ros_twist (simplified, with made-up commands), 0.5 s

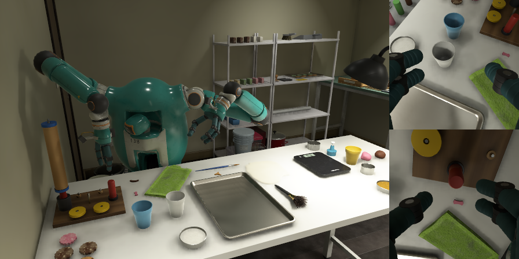R 434 -102 173, 0 -1 -100, -84 -55 1, 46, tips 0 -32 145, 12 31 147, -12 31 146. L 404 247 266, 51 -60 -61, -77 -64 -1, 65, tips 0 42 145, 12 -40 146, -12 -40 146. Base. Camera 1441 241 652, -94 -1 -33, 0 100 -3

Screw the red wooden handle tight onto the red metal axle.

right_twist: {linear: {x: 0.000, y: 0.000, z: 0.000}, angular: {x: 0.00, y: 0.00, z: 0.00}}
right_gripper: {position: 0.046}
right_thumb: {thumb_x: 0.000, thumb_y: 0.000, thumb_z: 0.000}
right_index: {index_x: 0.000, index_y: 0.000, index_z: 0.000}
right_middle: {middle_x: 0.000, middle_y: 0.000, middle_z: 0.000}
left_twist: {linear: {x: 0.000, y: 0.000, z: 0.000}, angular: {x: 0.00, y: 0.00, z: 0.00}}
left_gripper: {position: 0.066}
left_thumb: {thumb_x: 0.000, thumb_y: 0.000, thumb_z: 0.000}
left_index: {index_x: 0.000, index_y: 0.000, index_z: 0.000}
left_middle: {middle_x: 0.000, middle_y: 0.000, middle_z: 0.000}
cmd_vel: {linear: {x: -0.004, y: 0.004}, angular: {z: -0.003}}
